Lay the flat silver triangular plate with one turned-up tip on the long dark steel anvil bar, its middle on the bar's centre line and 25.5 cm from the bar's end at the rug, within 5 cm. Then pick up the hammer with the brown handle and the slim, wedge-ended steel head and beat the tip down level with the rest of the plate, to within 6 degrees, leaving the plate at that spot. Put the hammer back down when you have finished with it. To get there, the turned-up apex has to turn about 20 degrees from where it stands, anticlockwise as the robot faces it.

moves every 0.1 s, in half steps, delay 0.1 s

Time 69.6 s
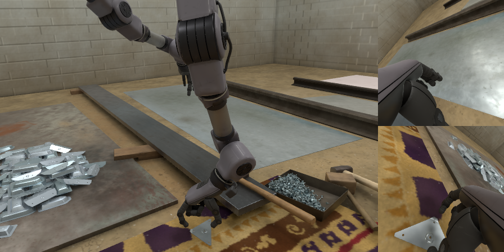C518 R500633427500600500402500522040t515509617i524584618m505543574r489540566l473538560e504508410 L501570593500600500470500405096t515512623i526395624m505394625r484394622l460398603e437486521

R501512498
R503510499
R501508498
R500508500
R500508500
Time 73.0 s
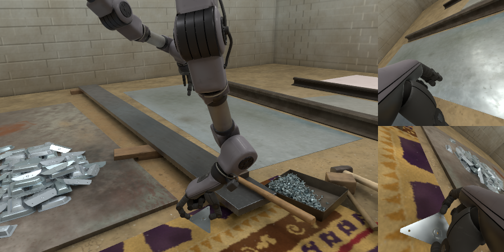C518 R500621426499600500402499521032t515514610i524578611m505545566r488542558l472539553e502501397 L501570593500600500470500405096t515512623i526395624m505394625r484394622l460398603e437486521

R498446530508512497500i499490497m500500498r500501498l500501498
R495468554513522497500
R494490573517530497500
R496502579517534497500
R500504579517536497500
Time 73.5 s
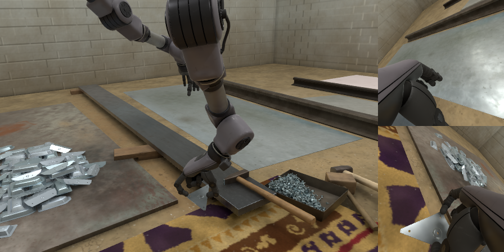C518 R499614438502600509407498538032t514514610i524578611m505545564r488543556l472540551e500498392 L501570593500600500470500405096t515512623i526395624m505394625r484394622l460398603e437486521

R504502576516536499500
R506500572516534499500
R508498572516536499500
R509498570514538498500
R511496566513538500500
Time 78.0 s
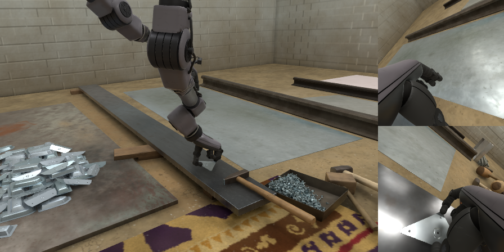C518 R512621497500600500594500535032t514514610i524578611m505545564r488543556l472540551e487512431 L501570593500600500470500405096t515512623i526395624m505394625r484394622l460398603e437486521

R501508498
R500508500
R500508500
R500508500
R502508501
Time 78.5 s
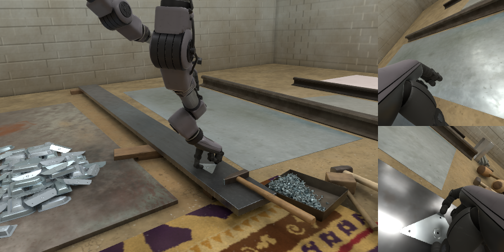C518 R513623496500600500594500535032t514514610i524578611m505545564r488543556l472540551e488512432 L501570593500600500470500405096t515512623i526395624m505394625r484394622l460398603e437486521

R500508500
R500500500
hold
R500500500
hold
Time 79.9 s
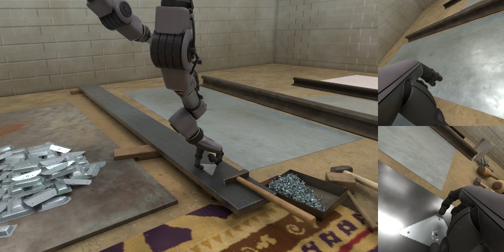C518 R513622497500600500594500535034t515513615i524579617m505544572r489540564l473537558e488512432 L501570593500600500470500405096t515512623i526395624m505394625r484394622l460398603e437486521

R495508497i501509503
Rt501493503i501509503
Ri501509502
R496508495t501493502i501509502
R496506495i501508501
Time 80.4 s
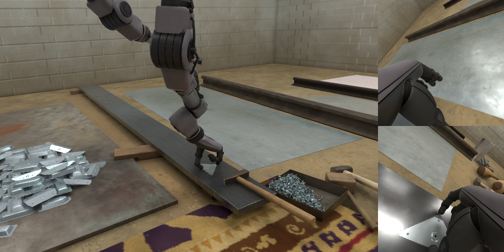C518 R513621497500600501594500535039t515510618i524584619m505543574r489540566l473537560e488512431 L501570593500600500470500405096t515512623i526395624m505394625r484394622l460398603e437486521

R494504495t501494500
R496496495
R497486496i500502500
R500470500t500502499i500497499
R502458501t499504500i499495499
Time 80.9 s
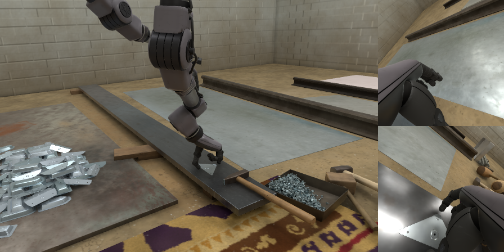C518 R512619497500600500594500535047t516504618i525590620m505543574r489540566l473537560e487512428 L501570593500600500470500405096t515512623i526395624m505394625r484394622l460398603e437486521

R501450498t499504500i499495499
R500448500
R500464500
hold
hold
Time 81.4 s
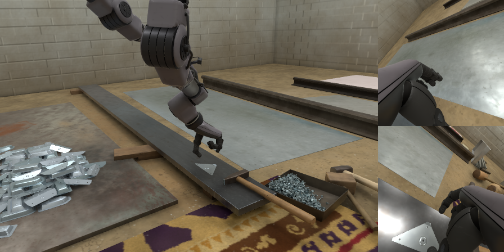C518 R513608496500600500594500535040t515509618i524584619m505543574r489540566l473537560e484510421 L501570593500600500470500405096t515512623i526395624m505394625r484394622l460398603e437486521

hold
R500500500
hold
R498500499t500499501i500502502m500500503
Rt500493505i501509506m500501518r500499511l500499504
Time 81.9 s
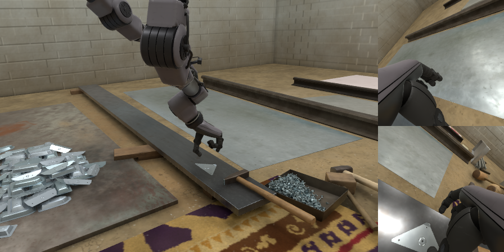C518 R513608496500600500594500535042t515508618i524586620m505543576r489540566l473537560e484510421 L501570593500600500470500405096t515512623i526395624m505394625r484394622l460398603e437486521

Rt500485506i501513507m500519540r500508536l501499523
Rt500484504i501514504m500550545r497542553l496522545
Rt500487501i501511500m500559530r496559542l489558540
Rm500543509r496553517l487562517
Rm500519500r497528501l492539497
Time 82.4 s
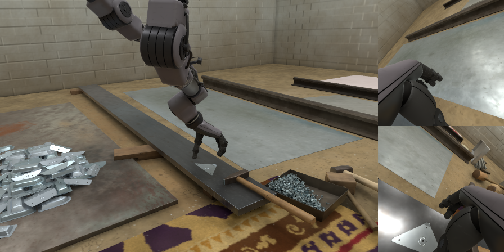C518 R513608497500600500594500535096t515488623i526605625m505603626r485598623l462594607e484510421 L501570593500600500470500405096t515512623i526395624m505394625r484394622l460398603e437486521

Rr499513498l497514494
hold
Rl499504498 Lt514491502i501494498m500497500
Lt545465498i502482491m500486497r499494498l500498499
Lt559435481i503473484m500477494r498484493l499496497
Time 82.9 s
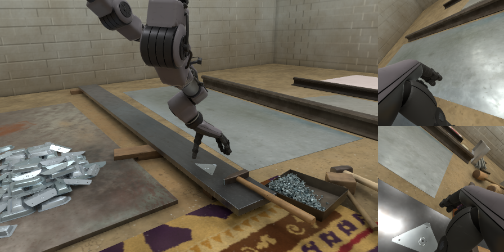C518 R513608497500600500594500535096t515488623i526605625m505606625r484606622l460602603e484510421 L501570593500600500470500405093t548492624i527383619m505384624r484390621l460397603e437486521

Lt540415461i503470477m500466485r497469483l497489492
Lt500419454i502481484m500472484r497476485l496482484
Lt479448469m500479484r498481485
Lt481478488i500496496m500491491
Lt490495500i500502502m500503503l499496495
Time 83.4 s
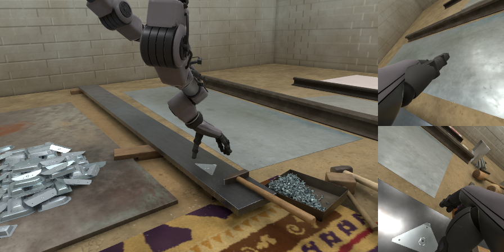C518 R513608497500600500594500535096t515488623i526605625m505606625r484606622l460602603e484510421 L501570593500600500470500405030t560399576i530359600m505349604r480357600l456381589e437486521

Lt494506509i499509508m500547523r502522515l501503503
Lt489513515i498515512m500596505r507575518l509540517
Lt481518515i498520514m500599457r509601480l516575499
Lt480514509i498516510m500558439r506575443l515573464
Lt485511505i499510506r502530447l507540451
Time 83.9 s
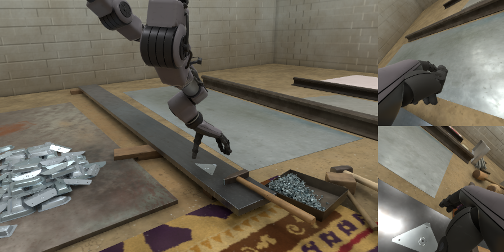C518 R513608497500600500594500535096t515488623i526605625m505606625r484606622l460602603e484510421 L501570593500600500470500405000t538417593i527383618m505460572r489463574l473462576e437486521

Lt493506502i499509504r500503476l501509469
Lt497503501m500500496r500500494
Lt499501499r500499495l500499495
Lt499501500
Lr500499498 B500500499
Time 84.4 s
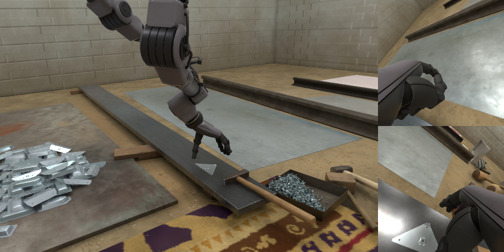C518 R513608497500600500594500535096t515488623i526605625m505606625r484606622l460602603e484510421 L501570593500600500470500405000t533422594i526390621m505460564r489463559l473464555e437486521

B501499491
B502498479
B502498465
B503497452
B504496441
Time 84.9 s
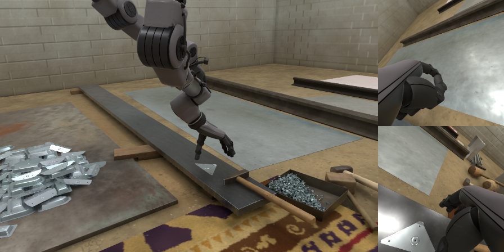C518 R519608489500600500597500524096t515488623i526605625m505606625r484606622l460602603e482510418 L518570587500600500460500409000t532422594i526390621m505460564r489462559l473464554e445486522

B505495433
B505494426
B505494424
B505494423
B505494422
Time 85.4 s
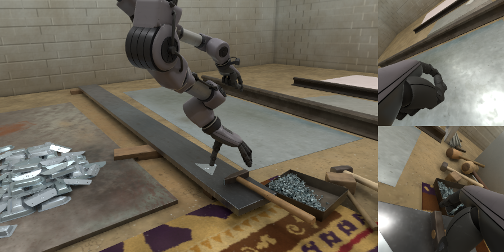C518 R530608471500600500600500500096t515488623i526605625m505606625r484606622l460602603e477510410 L553570566500600500439500421000t532422594i526390621m505460564r489462559l473464554e468486521

B504495427
B504496435
B504496444
B503496453
B502497466
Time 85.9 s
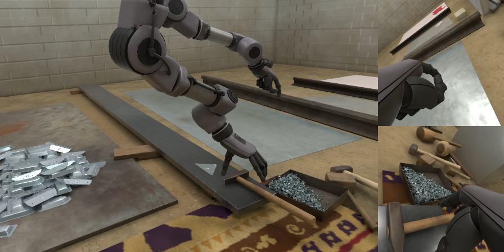C518 R536608452500600500597500478096t515488623i526605625m505606625r484606622l460602603e470510405 L580570539500600500423500437000t532422594i526390621m505460564r489462559l473464554e486486515

B501499478
hold
hold
hold
hold
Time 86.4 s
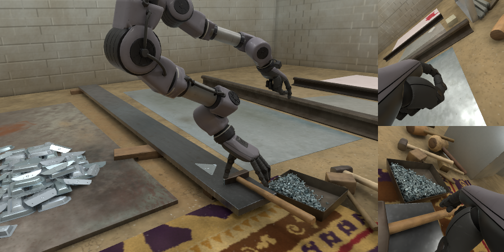C518 R536608449500600500597500474096t515488623i526605625m505606625r484606622l460602603e469510404 L583570535500600500420500440000t532422594i526390621m505460564r489462559l473464554e489486513

hold
hold
hold
hold
hold
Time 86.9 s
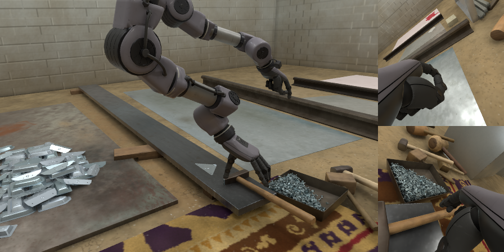C518 R536608449500600500597500474096t515488623i526605625m505606625r484606622l460602603e469510404 L583570534500600500420500440000t532422594i526390621m505460564r489462559l473464554e489486513

hold
hold
hold
hold
hold
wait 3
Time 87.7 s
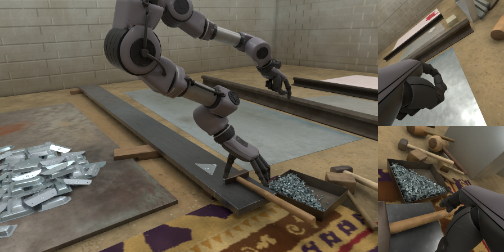C518 R536608449500600500597500474096t515488623i526605625m505606625r484606622l460602603e469510404 L583570534500600500420500440000t532422594i526390621m505460564r489462559l473464554e489486513

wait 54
R527496496502494487500t500506502i500499501m500499500r500499500l500499500 L480518535508496497500
R552490491505490473500t500510502i500496501m500496500r500495500l501497502 L458536569514492494500
R561486491506486467500t500512501i499493501m500492500r501492500l501495503 L441548585520490492500
R556486495506482470500t500511500i499491500m500490500r501490500l502493504 L437546580522490489500
R555484497508480471500t500509500i499490500m500490500r501490500l502493503 L428550571525494486500
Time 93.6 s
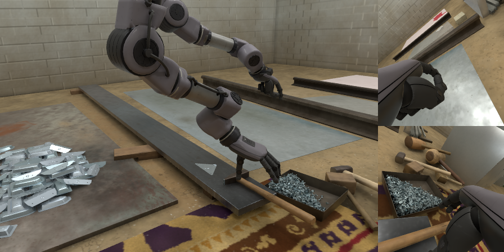C518 R549606448520598505597481483081t515501625i525597626m505598625r485598622l461597606e471510402 L573578550505599513424512436000t532422594i526390621m505460564r489462559l473464554e480493515

R553484498507478472500t500503500i499490500m500490500r501490500l502493503 L424550556527500482500
R547484501508474475500t500504500i500496500m500495500r500495500l502493502 L417552534527506478500
R538484504508472479500i500496500m500495500r500495500 L411548511525514477500
R530486506508470484500t500503500i500499500m500499500 L407544484520522479500
R523490507506468488500t500499500r500499500 L409538467514526480500
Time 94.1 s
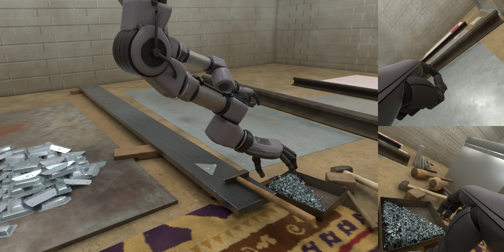C518 R561601449536591519593463504065t515507625i524587626m505588625r486587622l464587609e476511398 L552591558525591532424539448000t532422594i526390621m505460564r489462559l473464554e459507508

R517494506505470491500t500501500m500499500r500499500 L421530457509526487500
R512496506503474495500t500512500i500494500m500496500 L431524456505524491500
R511498505502478496500t500499500i500499500m500499500 L442518459504522493500
R505500503500480500500t500502500i500498500m500498500 L452514467500518496500e460508464
R500504500499484502500t500494500i500502500m500500499 L464510475498514499500e476504463
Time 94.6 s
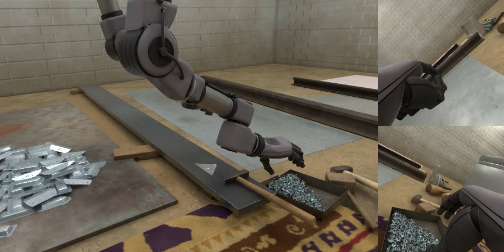C518 R564600451535589529588458523059t515511625i524585626m505586625r486586622l464587609e479511395 L536596548539587530419548465000t532422594i526390621m505460564r489462559l473464554e440513499

R499504497499486502500m500499500 L471508474497510501500
R501502498499486502500m500501500 L471510474499510502500
R500504500498484504500 L466510474499512502500
R496510495496478507500e507500499 L448514465496516503500
R491516487494472512500e509500496 L431518451495520506500
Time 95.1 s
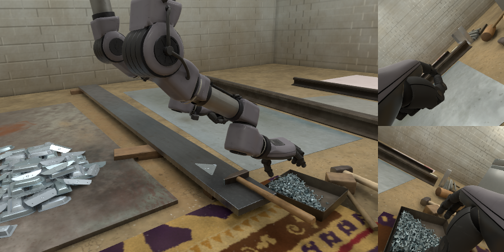C518 R563602451528590532585461536064t515508625i524586626m505586625r486586622l464587609e481511393 L528599541541588524415546474000t532422594i526390621m505460564r489462559l473464554e433513493

R486518479490472515500 L419520443493524510500
R488520471486476515500 L418518440490524511500
R489520468486480515500 L417516442489522512500
R491520469486482515500 L419514448491520513500
R493520465483484516500 L415514450490520515500
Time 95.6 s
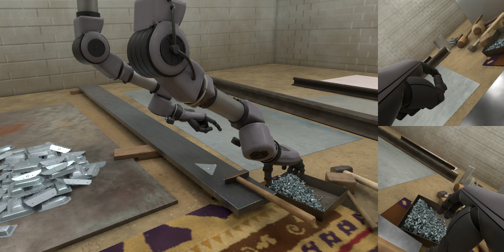C518 R559607443507596526578478559064t515507625i524586626m505586625r486586622l464587609e485510390 L504604524535593508407535490000t532422594i526390621m505460564r489462559l473464554e418512484

R491518460480486517500 L415512450489518517500
R490518454478488518500 L413510451490516520500
R491516455478490516500 L419506456491514518500
R498510470487494509500 L449504472494510512500
L480502490
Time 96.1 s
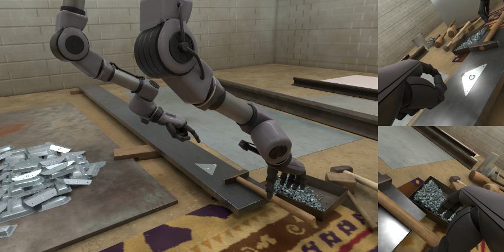C518 R556612432492599510573499568064t515507625i524586626m505586625r486586622l464587609e488510388 L483606512521598496402521500000t532422594i526390621m505460564r489462559l473464554e407508478

hold
hold
hold
hold
R496500498
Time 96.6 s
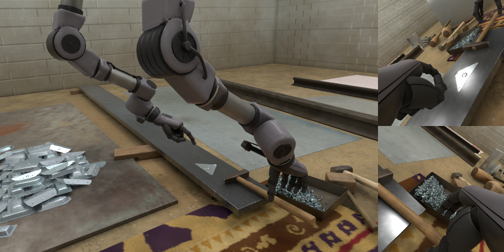C518 R557612433492599509573499568064t515507625i524586626m505586625r486586622l464587609e488510388 L484606512521598496402521501000t532422594i526390621m505460564r489462559l473464554e407508478

hold
L500500500
R500500500
hold
hold
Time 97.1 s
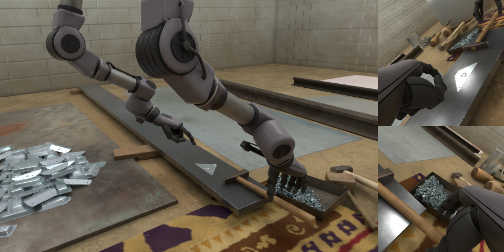C518 R556612432492599509573499568064t515507625i524586626m505586625r486586622l464587609e488510388 L484606512521598496402521501000t532422594i526390621m505460564r489462559l473464554e407508478

R503528499 L504512493
R505556498499500502500 L508522488
R507566499 L512526486
R507560499 L514526487
R501554498 L513528484
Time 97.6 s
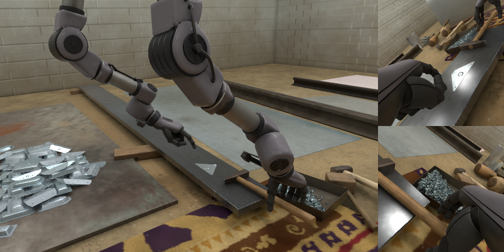C518 R557624432491599509573500568064t515507625i524586626m505586625r486586622l464587609e498512395 L486611509521598496402521501000t532422594i526390621m505460564r489462559l473464554e410509479

R497548496 L509526482
R496538498 L508526484
R503526499 L507524486
R504514500498500499500 L506516492
hold
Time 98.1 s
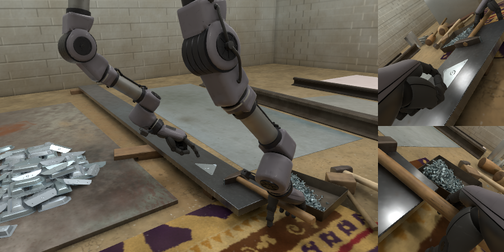C518 R557632431492599509573500568064t515507625i524586626m505586625r486586622l464587609e511511402 L487617506521598496402521501000t532422594i526390621m505460564r489462559l473464554e415511481

hold
hold
hold
hold
R504500502 L504498500
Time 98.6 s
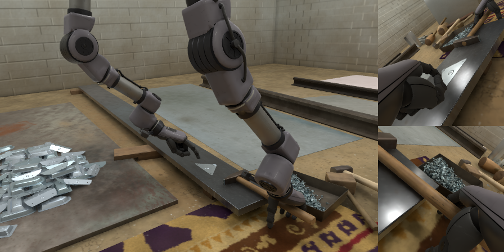C518 R557633431492599508573500568064t515507625i524586626m505586625r486586622l464587609e511511402 L487618506521598496402521501000t532422594i526390621m505460564r489462559l473464554e415511481

R504500502 L504498502
hold
hold
hold
hold
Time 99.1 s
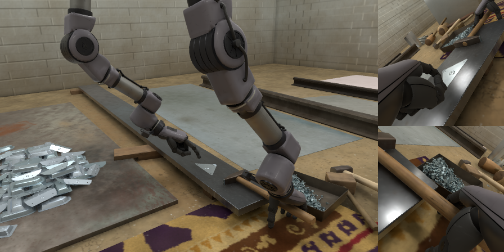C518 R557633432492599508573500568064t515507625i524586626m505586625r486586622l464587609e512511402 L488618506521598496402521501000t532422594i526390621m505460564r489462559l473464554e415511481

Ri499488500m500491501r501489500l501493501
Ri499494502m500494503r501493502l502488502
Ri499487499m500487498r501487498l502488501
Ri499487498m500487497r501487498l502488501
Ri499487498m500487497r501487497l502488500
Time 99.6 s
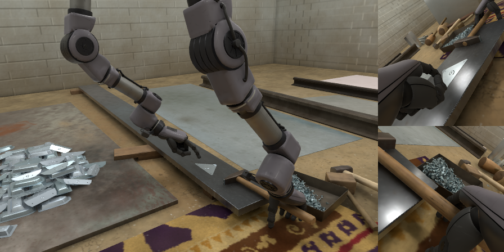C518 R558633432492599508573500568052t515507625i523574626m505575625r487574621l466574611e512511402 L488618506521598496402521501000t532422594i526390621m505460564r489462559l473464554e415511481

Ri499487497m500488496r501488496l502489499
Ri499487496m500488495r501488496l502489498
Ri499487495m500488494r501488495l502489498
Ri499488495m500489494r501489494l502489497
Ri499488494m500489493r501489494l502489496
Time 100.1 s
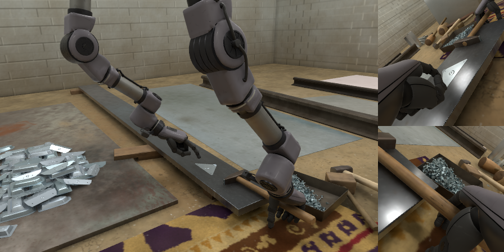C518 R558633432492599508573500568031t515507625i521552620m505555618r489554615l470556609e512511402 L488618506521598496402521501000t532422594i526390621m505460564r489462559l473464554e415511481

Ri499489493m500490492r501490493l502489496
Ri499489493m500490492r501490493l502490495
Ri499491493m500491492r501491492l502490495 L500502500
Ri500493493m500492491r501491492l502491494 L501514498
Rm500492491r501492491l502491494 L501528498
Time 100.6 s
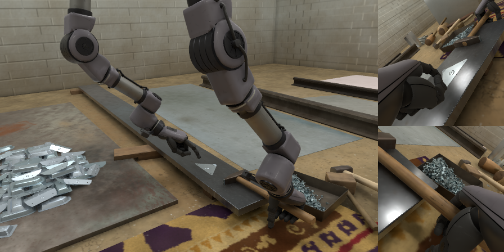C518 R558633432492599508573500568014t515507625i520534608m505538604r490536602l474537601e512511402 L488619506521598496402521501000t532422594i526390621m505460564r489462559l473464554e416511482

Ri500498496m500493491r500493491l502491493 L502528501
Ri500498496m500494490r500493491l501493494 L499520502
Ri500498496m500494490r500494490l501496495 L499510502
Ri500498496m500496491r500495490l500498497 L498504499
Ri500499496m500498493r500496491l500499497
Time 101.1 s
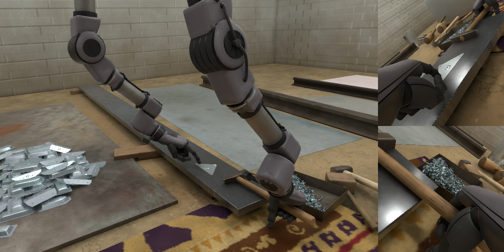C518 R558633432492599508573500568008t515507625i520531602m505528590r490526588l476528592e512511402 L488623506521598496402521501000t532422594i526390621m505460564r489462559l473464554e419512487

Rt500501499i500499496m500500494r500498493l500499497
Ri500499496r500500495l500499497
Ri500499496m500501496r500501496l500499497
Ri500500496m500501496r500501496l500499497 L500504500
Ri500500496m500501496r500501496l500499497 L500510500
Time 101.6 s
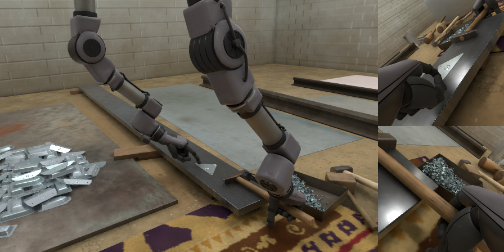C518 R558633432492599508573500568006t515508624i520529595m505528581r490524578l476526587e512511402 L488623506521598496402521501000t532422594i526390621m505460564r489462559l473464554e419512487

Ri500500496m500502496r500501496l500499497 L500514500
Ri500500496r500501496l500499497 L500514500
Ri500500496m500502497r500502497l500500497 L500514500
Ri500500496m500502496r500502497l500500497 Li500502501
Ri500500496r500502497l500500497 Li500502502
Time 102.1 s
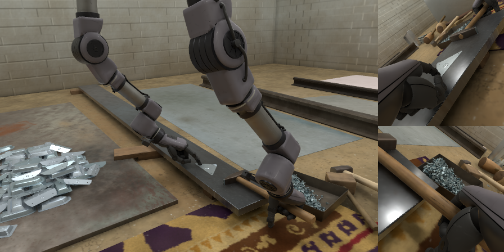C518 R557633432492599508573500568007t515508624i520529588m505531574r490527571l476525582e512511402 L488626506522597496403522501000t532422594i527385619m505460564r489462559l473464554e421513490

Ri500501496m500502496r500502497l500500496 L501508498i500503502
Ri500501496m500502497r500502497l500500496 L501510498i499506503
Ri500501496m500502497r500502497l500499496
Ri500501496m500503497r500502497l500499495 L498510499i499508504
Ri500501496m500503498r500502497l500499495 Li499509504
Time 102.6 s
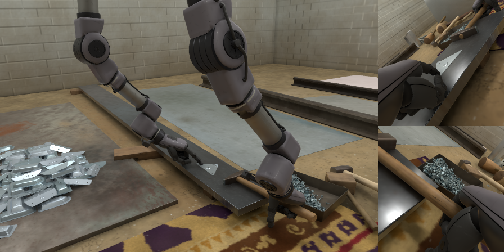C518 R557633432492599508573500568009t515508624i520530582m505533571r490529567l476525577e512511402 L488626506523597496403523500000t532422594i527383619m505460564r489462559l473464554e421513491

Ri500501496m500503498r500502497l500499495 L498512499i499511504
Ri500501496m500503499r500502497l500500496 Li499512505
Ri500501496m500503499r500503498l500500496 Li499513505
Ri500501496m500503499l500501497 Li499513505
Ri500501495m500503498r500503499l500501497 Li498515505
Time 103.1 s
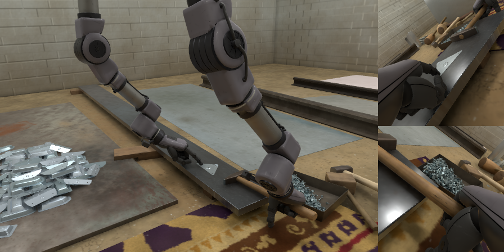C518 R557633432492599508573500568011t515508624i521533574m505535569r489531564l476526570e512511402 L488626506524597495403524500000t532422594i527384619m505460564r489462559l473464554e422513492

Rr500503499l500501497 Li498516505
Ri500501496m500503498r500503499l500501496 Li498517505
Ri500501496m500503497r500503498l500500496 Li498517505
Ri500502497l500500495 L494514499
Ri500502497m500502497r500503498l500500494
Ri500502497r500503497l500500494 Li498516505
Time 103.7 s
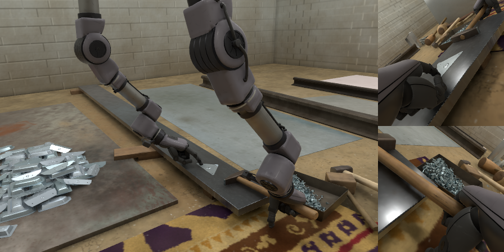C518 R558633432492599508573500568013t515508624i521536569m505536567r489533563l475528565e512511402 L489626506524597495403524500000t532422594i527387620m505460564r489462559l473464554e422513492

Ri500502497m500503497l500500494
R498496499i500503498m500503499l500500495
R498484499i500503498m500504499l500501496 Li498517506
R496470498501500503500m500504500r500503499l500502497
R498456499i500502497m500504500r500503499l499503499 Li498518506
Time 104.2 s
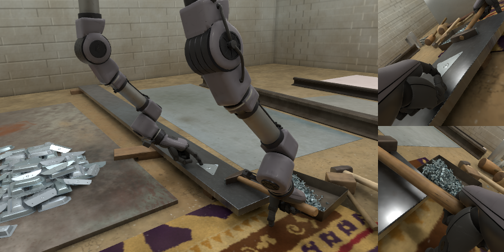C518 R558630432492599508573500569015t515508624i521539567m505537566r489534561l475530559e505512399 L489626506524597495403524501000t532422594i527388620m505460564r489462559l473464554e422513492

R499444502502502501500i500501496m500504500r500503499l499503500 Li498519506
R495436504503504504500i500500494m500504499r500503499l499504501
R482442509505508512500m500503498r500503499l499503500
R465466516508512524500i500500493m500502497l499503499
R452488525511514532500m500502496l500502497 Li498520505
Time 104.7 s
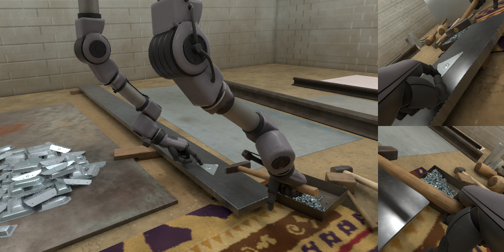C518 R555617433487599509575504566016t515508624i521539567m505538567r489535561l474534559e490511391 L489625506525597495403525500000t532422594i527388621m505460564r489462559l473464554e422513492

R447498529513514536500 L491514500
R445502528513514536500
R446504526511514535500
R443502527510514537500
R445498528510512537500
